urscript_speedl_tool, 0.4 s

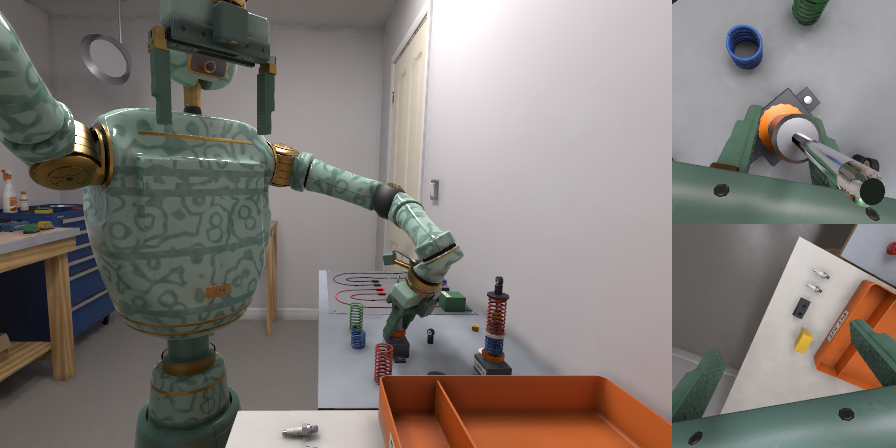R -139 -62 447, 0 100 0, 76 0 65, 110. L 140 326 778, -30 88 36, 76 -1 65, 39. Base. Camera 1242, 0 13 99, 100 -3 0

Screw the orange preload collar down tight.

speedl(in_tool([0.000, 0.000, 0.000, 0.00, 0.00, 0.00]), a=5) # right
rq_move(0) # right
speedl(in_tool([0.000, 0.002, 0.001, -1.01, 0.00, 1.90]), a=5) # left
rq_move(177) # left
set_base([0.000, 0.000, 0.000])
